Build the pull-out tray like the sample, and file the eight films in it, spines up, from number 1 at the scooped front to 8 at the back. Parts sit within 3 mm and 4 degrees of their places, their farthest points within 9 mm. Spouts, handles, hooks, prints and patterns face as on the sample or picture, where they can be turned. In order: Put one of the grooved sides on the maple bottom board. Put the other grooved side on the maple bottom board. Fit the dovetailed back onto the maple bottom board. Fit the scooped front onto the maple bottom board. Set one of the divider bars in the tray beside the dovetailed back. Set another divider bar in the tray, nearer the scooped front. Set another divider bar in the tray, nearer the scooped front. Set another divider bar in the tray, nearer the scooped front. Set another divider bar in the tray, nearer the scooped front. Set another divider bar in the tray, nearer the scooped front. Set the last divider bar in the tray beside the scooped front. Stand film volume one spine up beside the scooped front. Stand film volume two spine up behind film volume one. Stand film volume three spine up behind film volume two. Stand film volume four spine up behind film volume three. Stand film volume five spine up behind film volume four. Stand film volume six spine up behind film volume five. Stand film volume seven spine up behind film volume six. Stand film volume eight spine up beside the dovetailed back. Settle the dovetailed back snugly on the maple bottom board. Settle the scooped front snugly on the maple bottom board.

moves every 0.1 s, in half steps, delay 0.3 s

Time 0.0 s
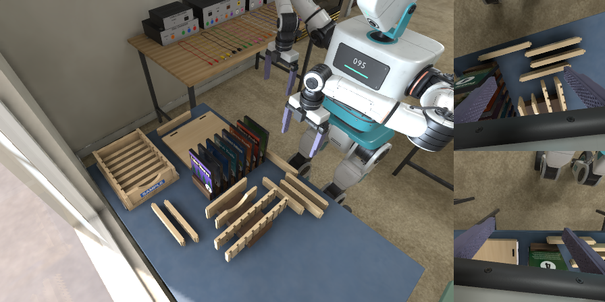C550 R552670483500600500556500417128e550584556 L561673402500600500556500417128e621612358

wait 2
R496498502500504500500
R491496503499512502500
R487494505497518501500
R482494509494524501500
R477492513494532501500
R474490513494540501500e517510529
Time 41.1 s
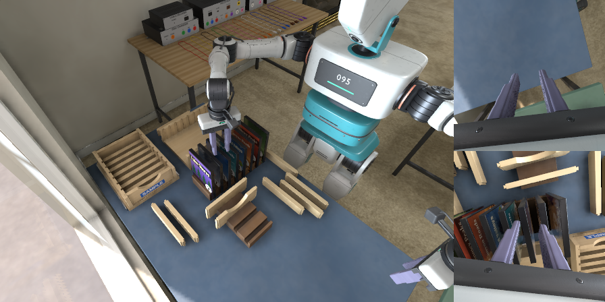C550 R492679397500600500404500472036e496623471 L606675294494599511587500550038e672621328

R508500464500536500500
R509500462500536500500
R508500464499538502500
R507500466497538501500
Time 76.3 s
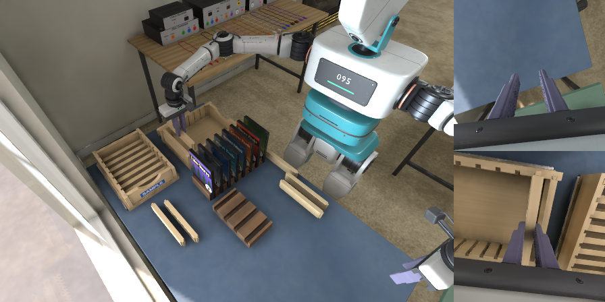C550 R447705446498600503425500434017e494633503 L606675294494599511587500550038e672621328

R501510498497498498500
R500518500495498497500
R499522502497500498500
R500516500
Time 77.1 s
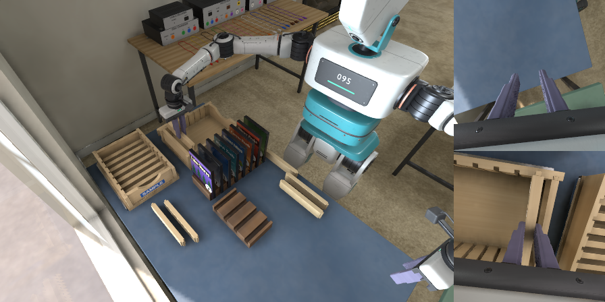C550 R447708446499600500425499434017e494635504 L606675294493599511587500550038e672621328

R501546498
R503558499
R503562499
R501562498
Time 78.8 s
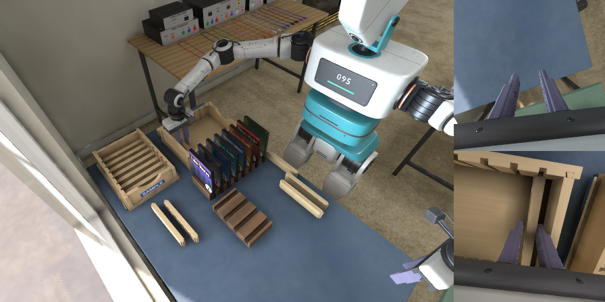C550 R447723446500600500425499434022e495641502 L606675294493599511587500550038e672621328

hold
hold
R500488500
R500474500
R503454499
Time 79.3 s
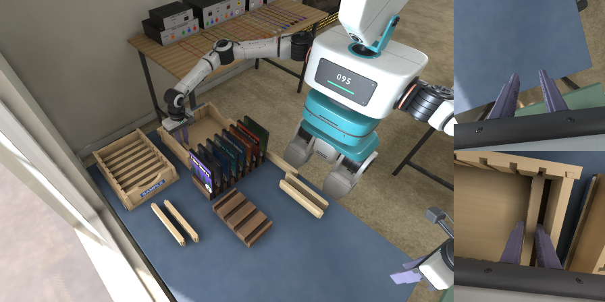C550 R447724446500600500425500434022e495641502 L606675294494599511587500550038e672621328

R507434497500500500516
R518416491e498464511
R534410482e499460512
R547414474
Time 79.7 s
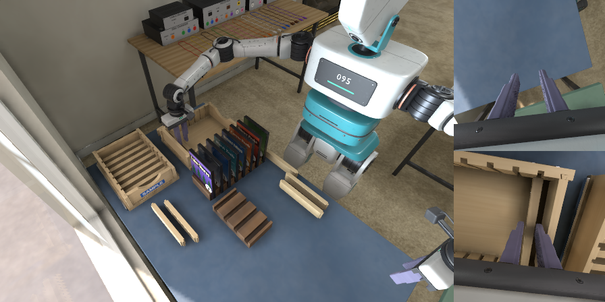C550 R448714445499600500425499434022e495637504 L606675294494599511587500550038e672621328

R556420471
R561424467
R565428465
R568432462
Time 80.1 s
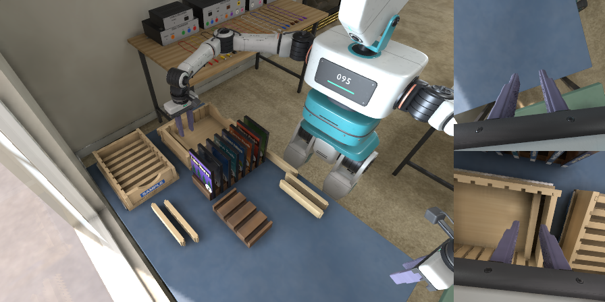C550 R457694440499600500425499434038e495629506 L606675294494599511587500550038e672621328

R572436459
R578448457
R585464454499498497500
R589482452
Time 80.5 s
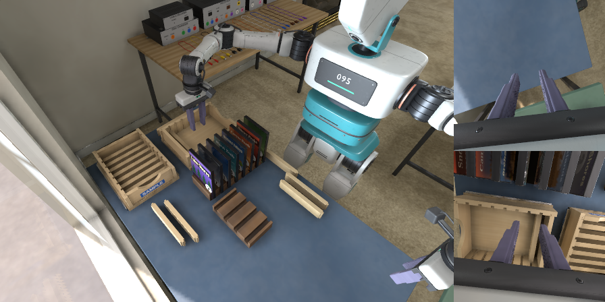C550 R472679432499600500425499434038e494624503 L606675294494599511587500550038e672621328

R590494450e498490457
R590498450e500486451
R591500449
R591502449
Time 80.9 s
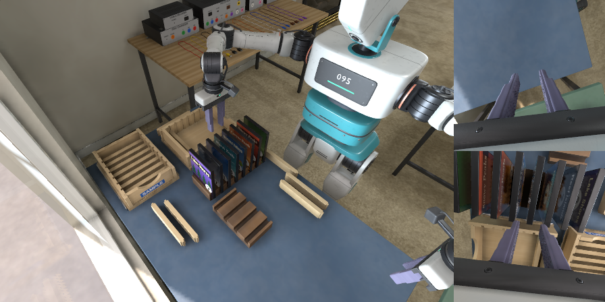C550 R492674421500600500425500433038e494622495 L606675294494599511587500550038e672621328

R590500450
R592500451
R593502450500498500500
R591508449
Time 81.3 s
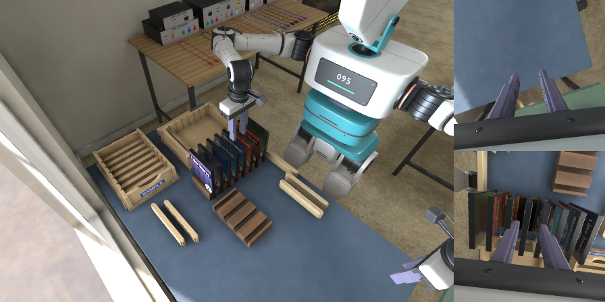C550 R512674410500600500425500433038e494620482 L606675294494599511587500550038e672621328

R587520451
R582538455
R577552458
R570564461
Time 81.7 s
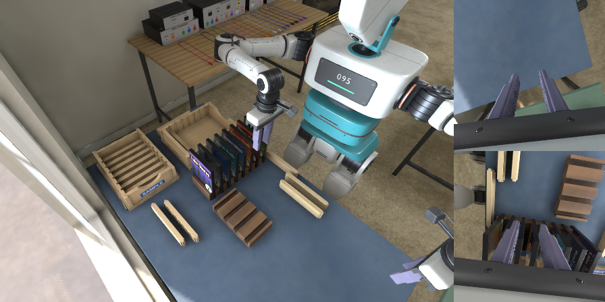C550 R532676399499600500426500433038e499619465 L606675294494599511587500550038e672621328

R567570463e527528446
R565572462e532528447
R564574464
R565574465
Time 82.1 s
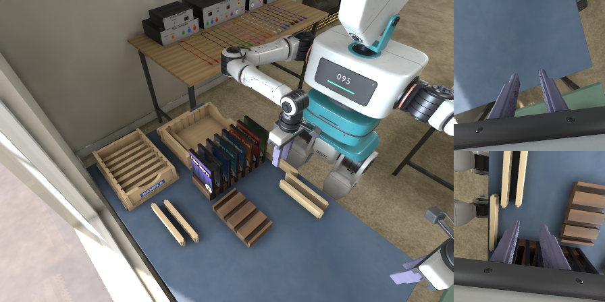C550 R549689390499600500426500433038e505625450 L606675294494599511587500550038e672621328

R563570465
R555564470
R547554474
R534536482
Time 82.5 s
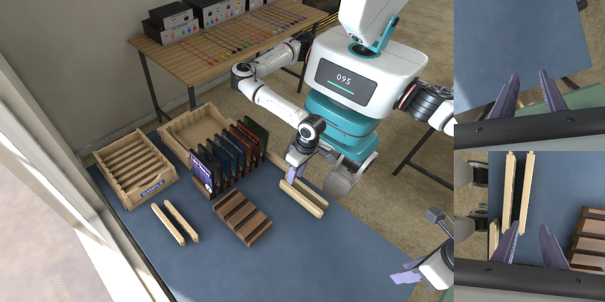C550 R563706382500600501426500433038e514633438 L606675294494599511587500550038e672621328

R520522489
R509510494
hold
hold
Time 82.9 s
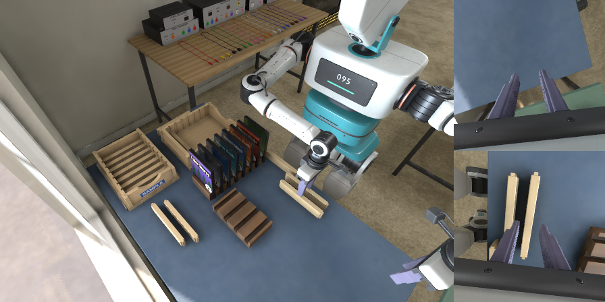C550 R571715378500600500426500433038e521638433 L606675294494599511587500550038e672621328

hold
R499506502500500500497
R497516501
R498530499
R498542499
R500548500
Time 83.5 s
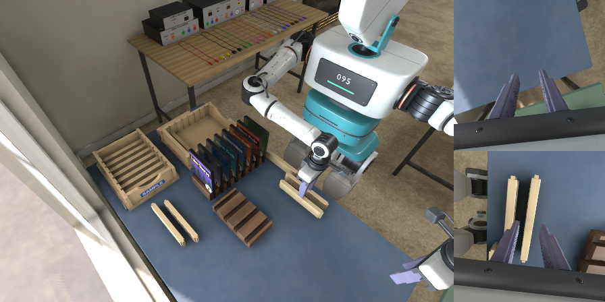C550 R571716378500600500426500433038e521639433 L606675294494599511587500550038e672621328

R500544500
R500532500
R500520500
R499510502
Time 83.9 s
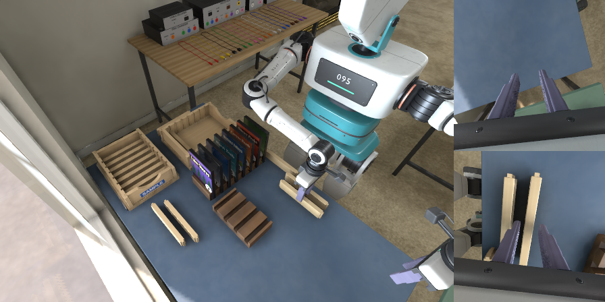C550 R571725377500600500426500433035e522644432 L606675294494599511587500550038e672621328

hold
R500500500
R500500500498500499465
hold
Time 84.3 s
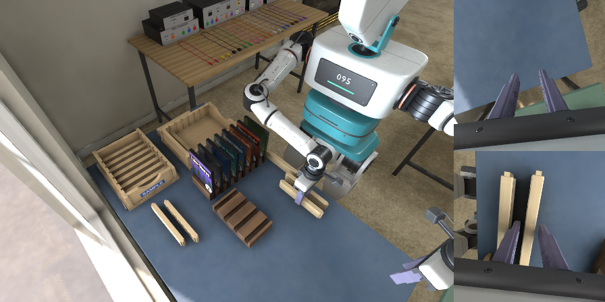C550 R571729377500600500426500433035e522645433 L606675294494599511587500550038e672621328

hold
hold
hold
hold
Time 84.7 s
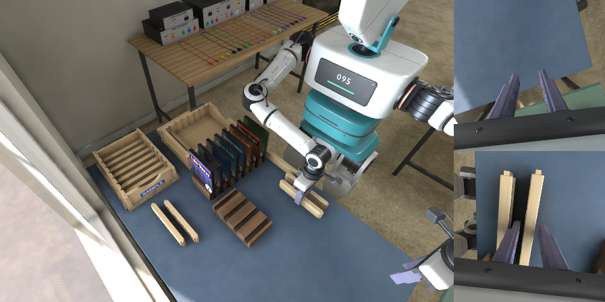C550 R571729377500600499426500433029e522645433 L606675294494599511587500550038e672621328

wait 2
R501488498
R500474500
R502450501
R499428502
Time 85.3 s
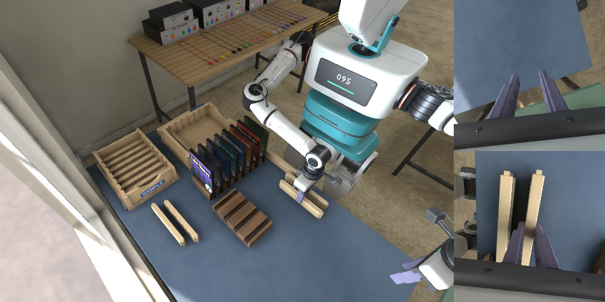C550 R571729377500600499426500433017e522645433 L606675294494599511587500550038e672621328

R497408501
R492400504
R478400514
R464404524
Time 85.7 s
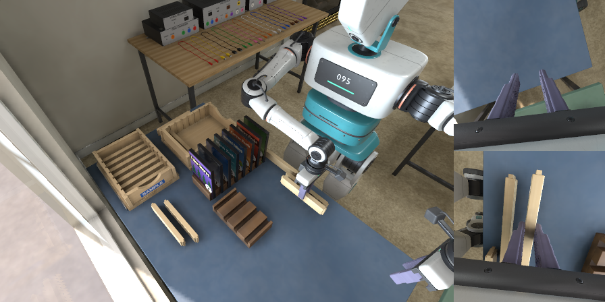C550 R571716377500600499426499433017e520637433 L606675294494599511587500550038e672621328

R451410529503500499500
R442418535
R438424540
R436426541
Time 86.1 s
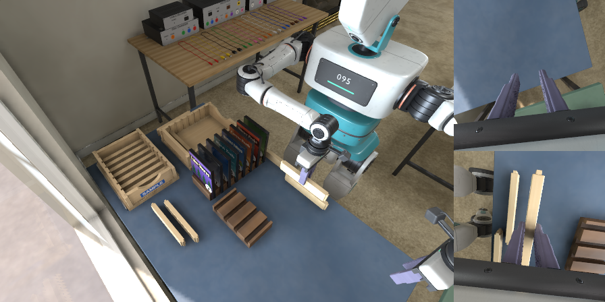C550 R565694381500600499426499433017e513626439 L606675294493599511587500550038e672621328

R431432544
R427442547502500501500
R419458551
R412474554
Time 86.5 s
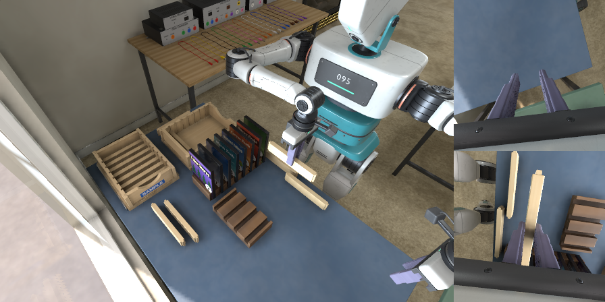C550 R551677390501600500426500433017e505618452 L606675294493599511587500550038e672621328

R410490557502500501500e473484581
R410498557503500502500e478482585
R410500557e482496582
R410500557502502501500
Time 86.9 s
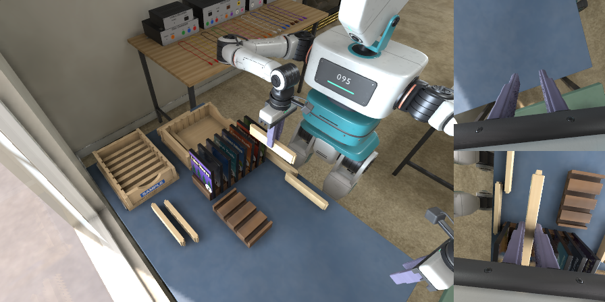C550 R532669402500600500426500433017e497616470 L606675294493599511587500550038e672621328

R408500556
R410500557
R410500557502500504500
R410500557
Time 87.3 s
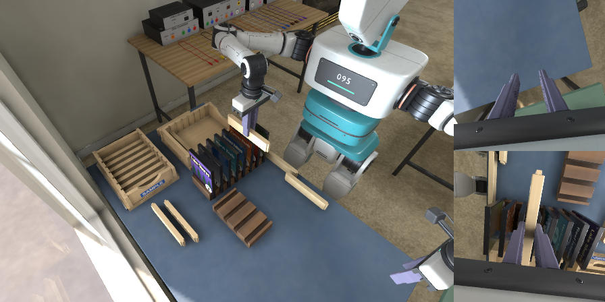C550 R512669415500600501426500433017e494617488 L606675294493599511587500550038e672621328

R410500557
R407500557502502501500
R407500557
R411502555
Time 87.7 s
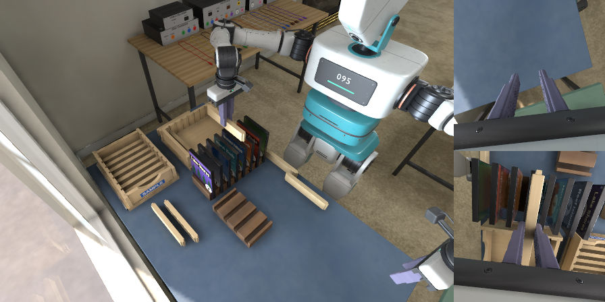C550 R492669427499600501426500433017e494619501 L606675294493599511587500550038e672621328

R412512554e505504528
R415528553e504504522
R424548547501500503500
R436568541
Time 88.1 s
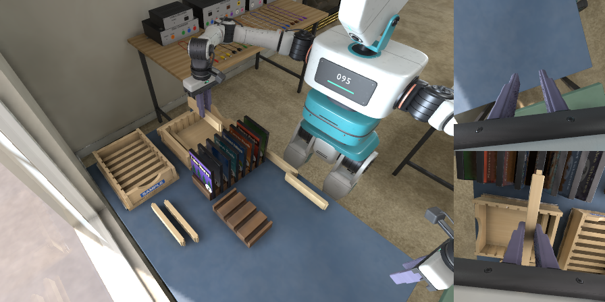C550 R472669440499600502425500434017e496621509 L606675294493599511587500550038e672621328

R454586529
R471596517
R487592508
R496578502
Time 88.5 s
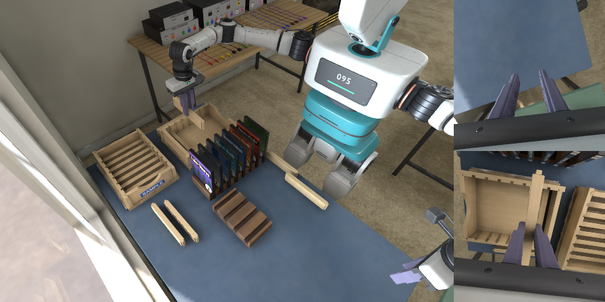C550 R456682450498600502425500434017e496626512 L606675294493599511587500550038e672621328

R501554498
R501532498
R501514498
hold
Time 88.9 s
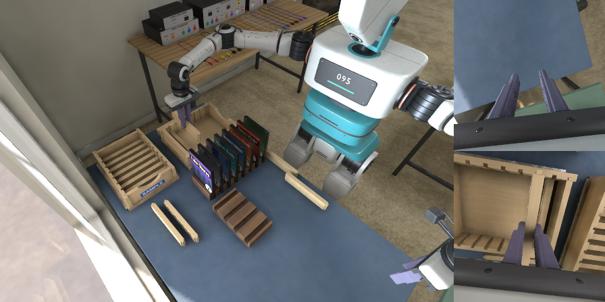C550 R453701452498600503425500434017e496631513 L606675294494599511587500550038e672621328

hold
R500498500
hold
R501500498
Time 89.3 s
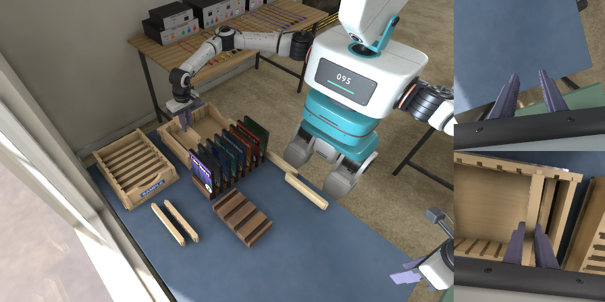C550 R453704452498600502425500434017e496632513 L606675294494599511587500550038e672621328

R499504497502500501500
R499508497
R501508498
R501508498
R500510500
R501508498
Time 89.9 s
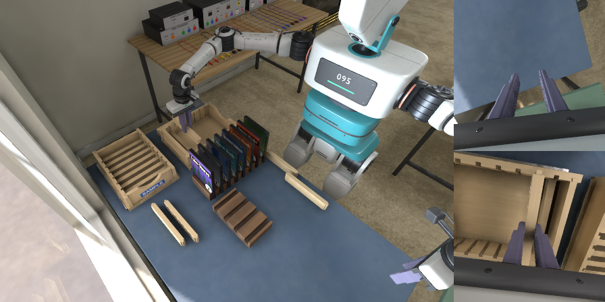C550 R453705451497600503425500434017e496632512 L606675294494599511587500550038e672621328

R504506498
R504506498499500497500
R501510498498500496500
R500516500495500497500
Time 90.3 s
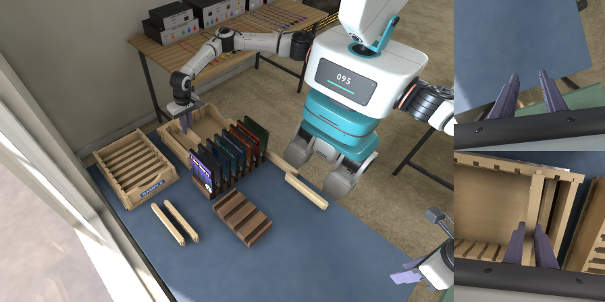C550 R453707451497600503425500434017e496633512 L606675294494599511587500550038e672621328

R499520502497500498500
R500516500
hold
hold
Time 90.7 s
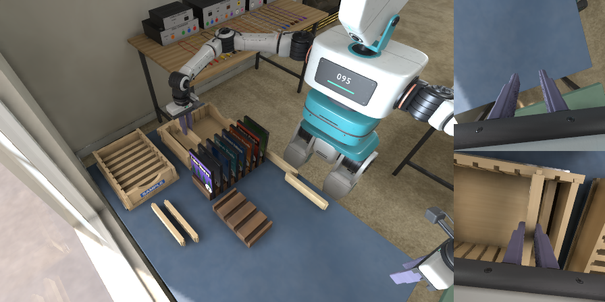C550 R453709451500600500425500434017e496634512 L606675294493599511587500550038e672621328

hold
R500516500
R500528500
R500542500
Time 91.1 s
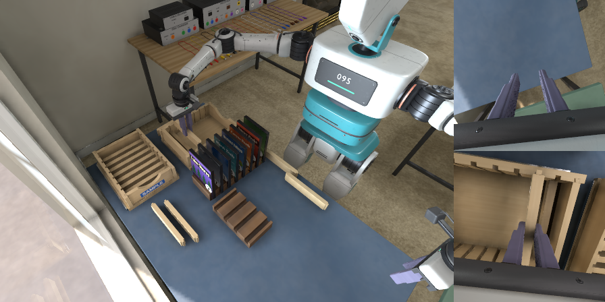C550 R453710451500600500425500434017e496634512 L606675294493599511587500550038e672621328

R500552500
R500558500
R500558500
R500548500
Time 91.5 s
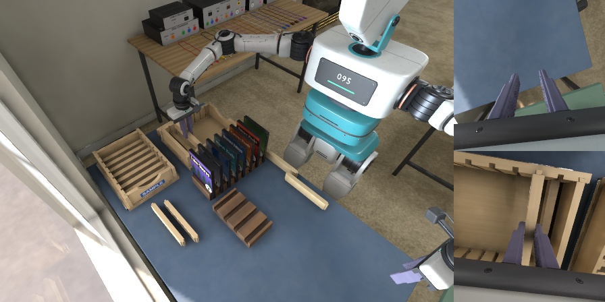C550 R453716451500600500425500434017e496636511 L606675294493599511587500550038e672621328

R500534500
R500522500
hold
hold
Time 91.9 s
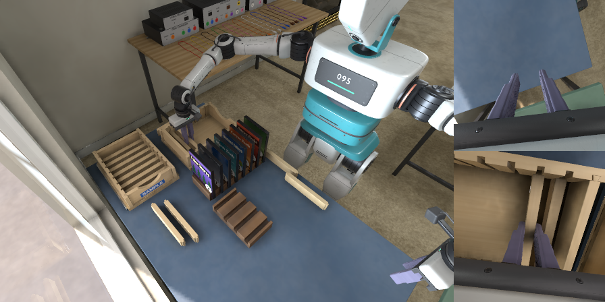C550 R453725451500600500425500434017e496639510 L606675294493599511587500550038e672621328

R500508500
R500502500500500500510
R500502500500500500508
hold
hold
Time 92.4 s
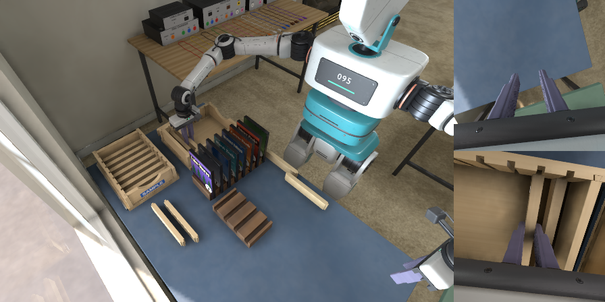C550 R453725451500600500425500434017e496639510 L606675294493599511587500550038e672621328

hold
hold
hold
hold
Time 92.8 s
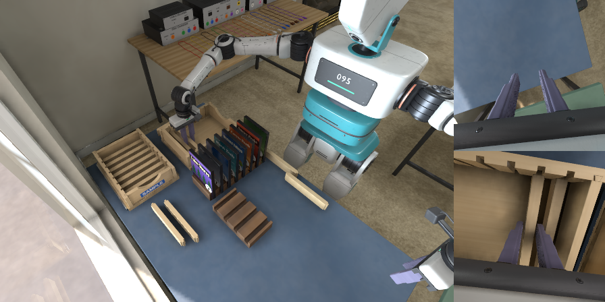C550 R453725451500600500425500434025e496639510 L606675294494599511587500550038e672621328

R500488500
R500472500
R503450499
R507432497501500498513
R521416490
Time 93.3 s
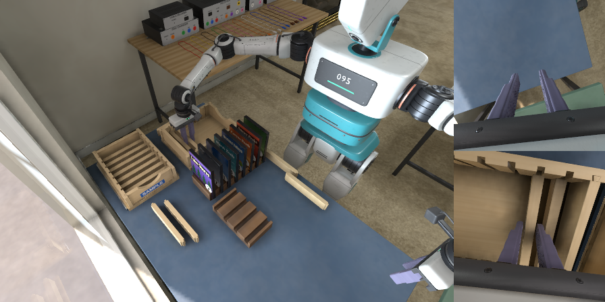C550 R453722451500600500425500434025e496638511 L606675294494599511587500550038e672621328

R537408482
R551412475500500500500
R560418469
R567426466
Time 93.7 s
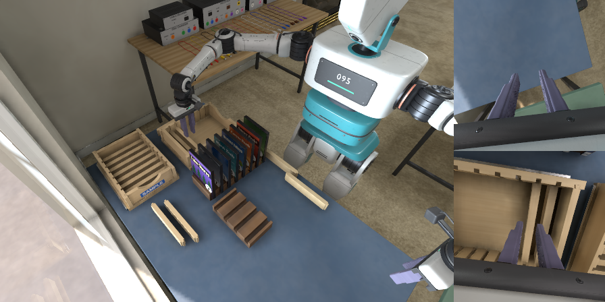C550 R458704449500600500425500434031e496633513 L606675294494599511587500550038e672621328

R572432462
R579444460e494476477
R584458456e494480474
R591478453e493490468
